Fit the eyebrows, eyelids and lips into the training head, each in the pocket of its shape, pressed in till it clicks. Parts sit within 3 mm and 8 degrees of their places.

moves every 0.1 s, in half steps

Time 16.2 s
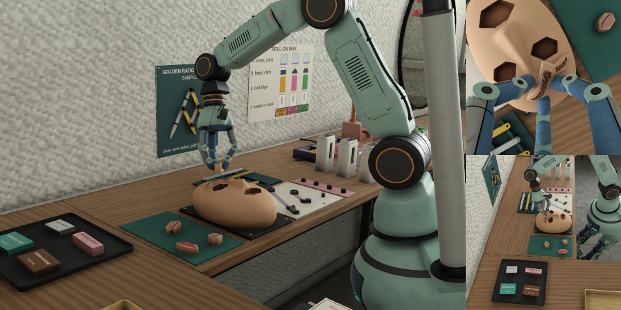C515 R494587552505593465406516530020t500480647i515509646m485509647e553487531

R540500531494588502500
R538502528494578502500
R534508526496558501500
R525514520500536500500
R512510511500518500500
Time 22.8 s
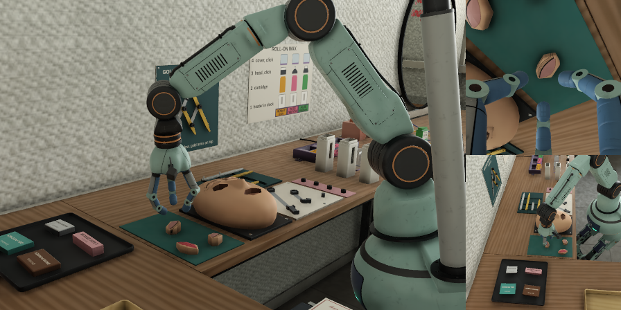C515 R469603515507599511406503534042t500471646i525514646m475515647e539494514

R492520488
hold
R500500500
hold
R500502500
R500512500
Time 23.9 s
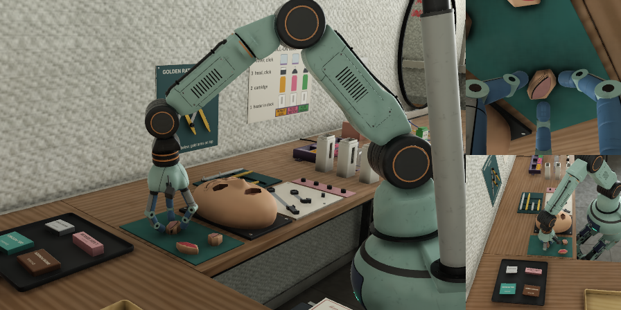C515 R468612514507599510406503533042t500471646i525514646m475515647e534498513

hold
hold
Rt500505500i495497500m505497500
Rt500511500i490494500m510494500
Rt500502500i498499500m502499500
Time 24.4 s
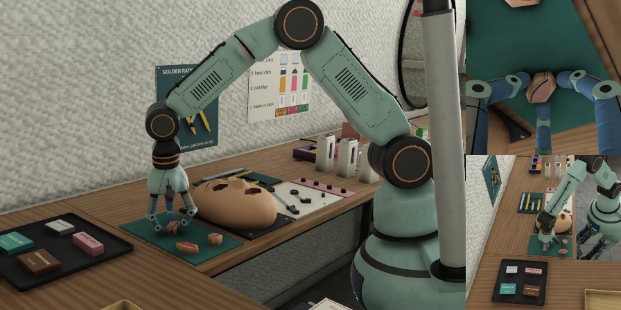C515 R468613514507599510406503533033t500476646i521512647m478513647e533499513

Rt500504499i494497498m506496498
Rt500506497i492495496m508495496
hold
Rm508496497
hold
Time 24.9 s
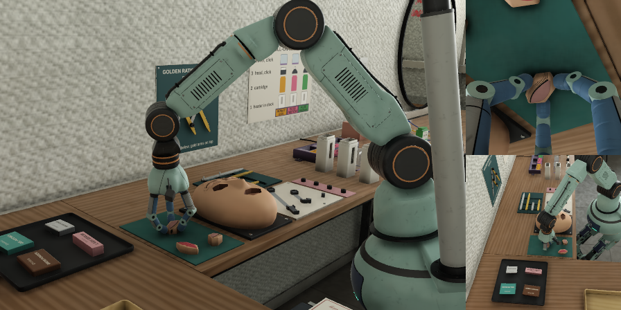C515 R468613514507599510406503533028t500478646i519511646m481511646e533499513

hold
R503478505
R511454510500502500500
R528432525502508499500
R546418541505516497500
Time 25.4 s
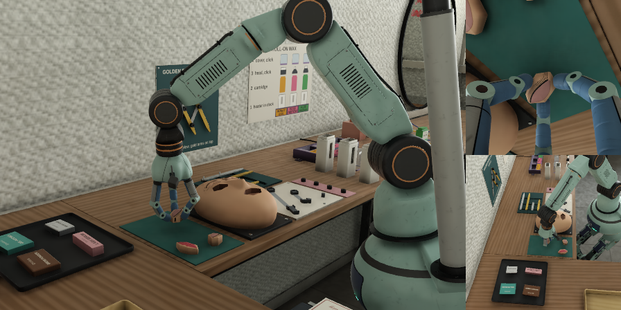C515 R470607515507599510406503535028t500478646i519510646m481511646e539494514

R561422556508526495500
R568436563510534493500
R569452565510536493500
R567466561509536492500
R553488549506526494500
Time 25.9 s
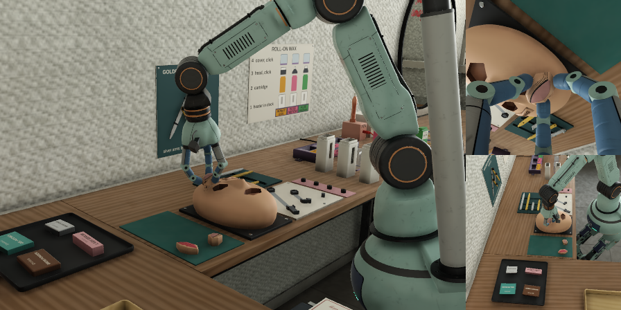C515 R489588533516598515421503562028t500478646i519510646m481511646e555484518

R534506530504514495500
R517508515502508496500
hold
hold
hold
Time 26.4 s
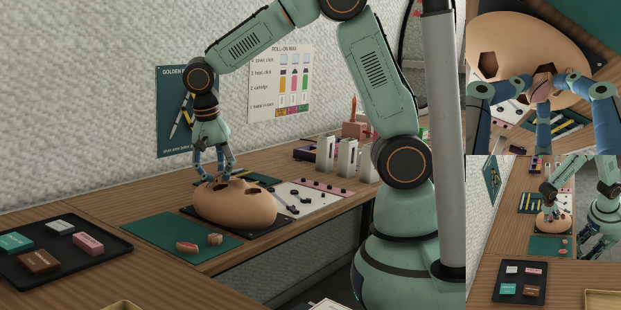C515 R494589537519597515426504567028t500478646i519510646m481511646e557484519

R498506501
R498512501503500501500
R498514501
R500514500
R500514500
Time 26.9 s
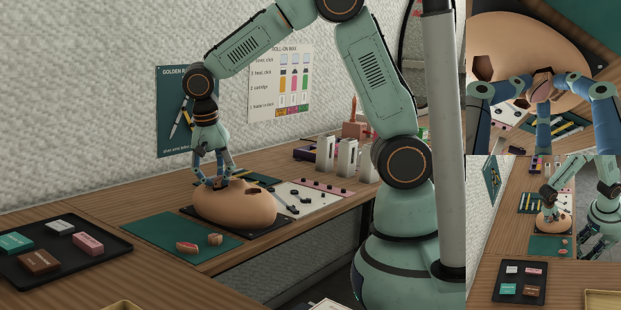C515 R494592537519597516426503567028t500478646i519510646m481511646e555484519

R500512500
R500510500
R500508500
hold
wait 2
Rt500503499i496498499m503498499
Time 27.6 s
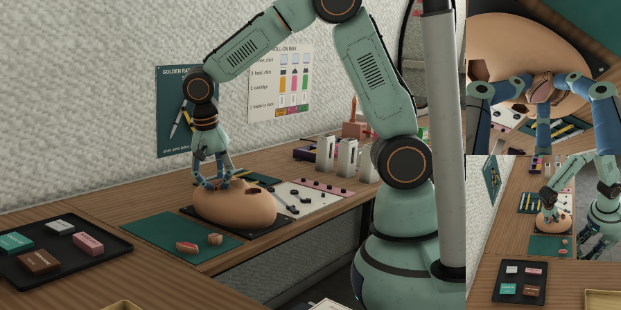C515 R494594537519597516426503567028t500478646i519510646m481511646e554485519

Rt500499500i499500500m501500500
Rt500498500i502501500m498501500
Rt500496500i504502500m497502500
Rt500496500m496502500
Ri503502500
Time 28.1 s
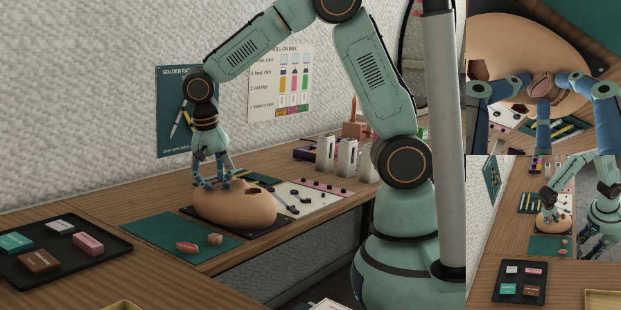C515 R494594537519597516426503567036t500474646i522512646m478513646e554485519

Rt500498500i503502500m497502500
Rm498501500
Rt500499500
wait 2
R503488501498500501500t500504500i496498500m504498500
R503478501497500502500
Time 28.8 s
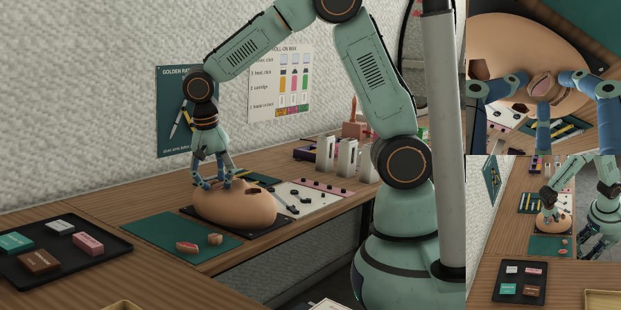C515 R494593537518597515426503567040t500472646i525514646m476514647e555485519

R503482501496500505500t500504500i496498500m504497500
R501490502494500509500t500504500i496498500m504497500
R504494502492500510500t500504500i496498500m504497500
R504496502492500510500t500504500i496498500m505498500
R503500501491500508500t500504500i496498500m505498500
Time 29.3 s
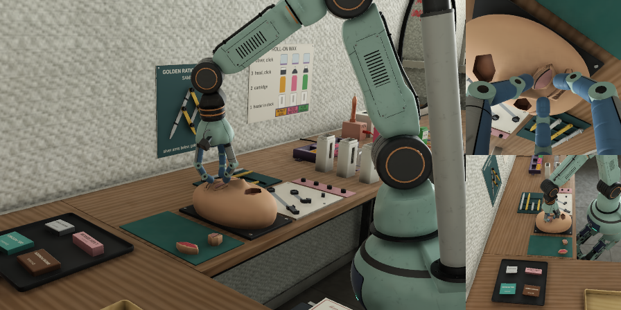C515 R495590537511599510426502567026t500479646i518511646m482510647e561482519

R501500502489500509500t500504500i496498500m505498500
R502502503490500511500t500504500i496498500m505497500
R504504502492500510500t500504500i496497500m505497500
R503504501493500507500t500504500i496497500m505497500
R500506500493500507500t500504500i496497500m505497500
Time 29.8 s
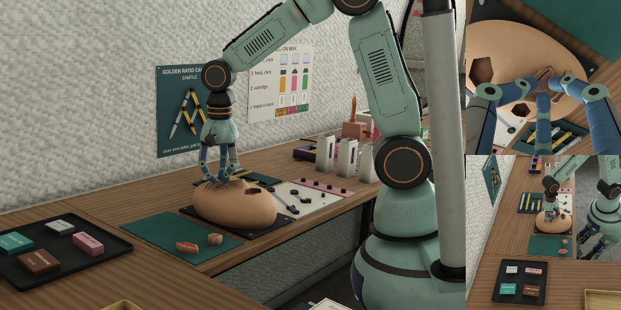C515 R495591537502600502426501567013t500485646i513507647m489507647e564481519

R500512500t500504501i495498500m505497500
R501516502t500504501i495498500m505497500
R500520500t500505500i495498500m504497500
R502526499t500502500i495497500m501499501
R500530500t500502499i497498499m499501501
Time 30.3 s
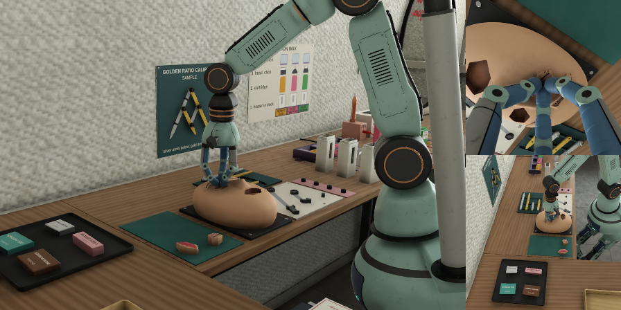C515 R495593537500600500426500567001t500489647i509505647m497502645e564481520

R498534501t500507496i491495495m505497497
R500534500
hold
Ri492495496
hold
R499528503
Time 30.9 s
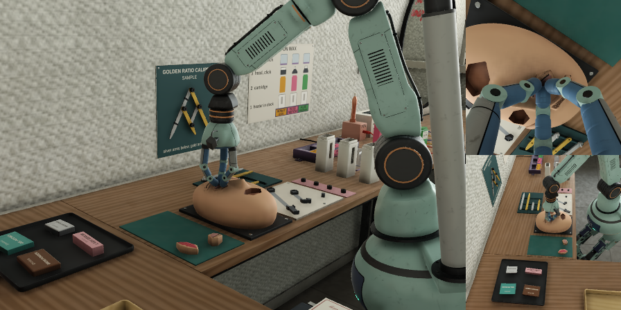C515 R495593537500600499426500567000t500489646i508506646m497501644e564481520

R499510503
R501492494500498500500i493495496m504498498
R499480455497488502500t500501499i498498498m498502500
R498478410493478504500t500489500i509505499m487508501
R498496384489472505500t500482500i516509500m480512501
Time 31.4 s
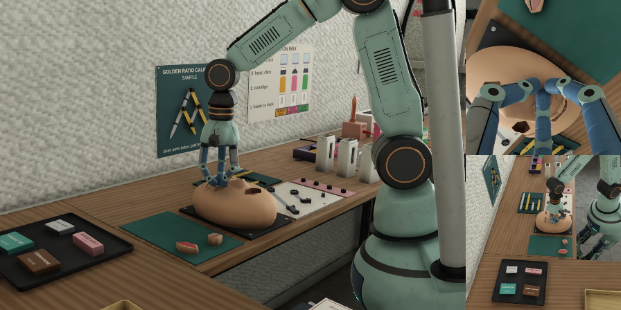C515 R494590524498600496419501558010t500484646i511506645m491505645e567480518

R496520385488470503500t500483501i516509501m481511502
R497542397488474503500
R497554418491480504500
R499556448494488502500t500499500
R500548474m499501500
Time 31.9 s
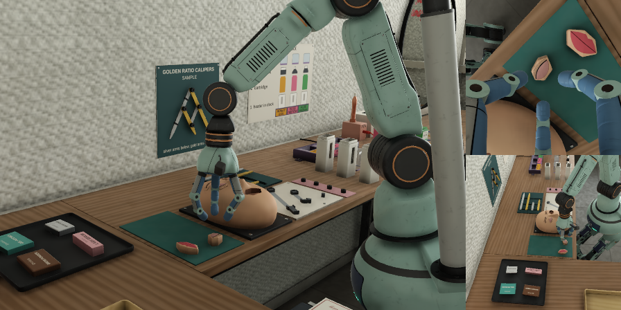C515 R494602502498599489409503542042t500471647i525514647m475514647e561482515

R499528491
R501510497498500501500
hold
hold
R500512500
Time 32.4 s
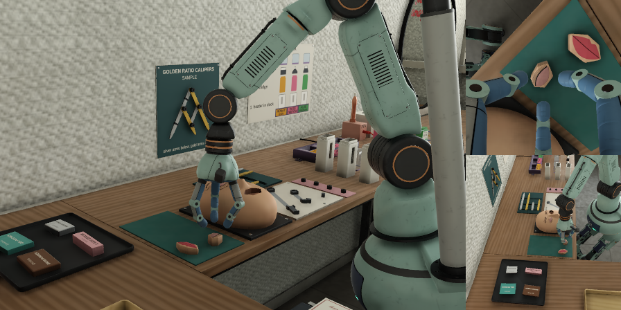C515 R494605502497599488409503542042t500471647i525514647m475514647e559483515

R500526500
R500534500
R500534500
R500528500
R500516500
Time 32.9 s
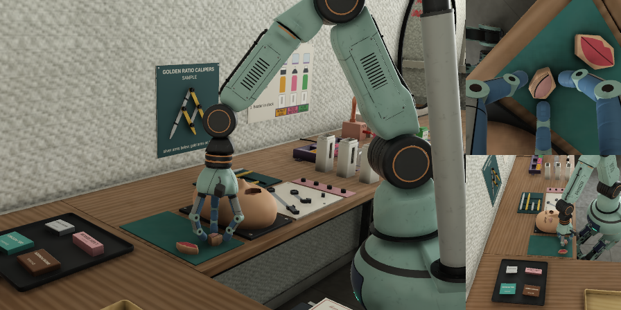C515 R494613502497599488409503542042t500471647i525514647m475514647e553485515

R500508500
hold
hold
Rt500507500i494497500m506497500
Rt500504499i498499499m502499499
Rt500505498i493496498m507496498
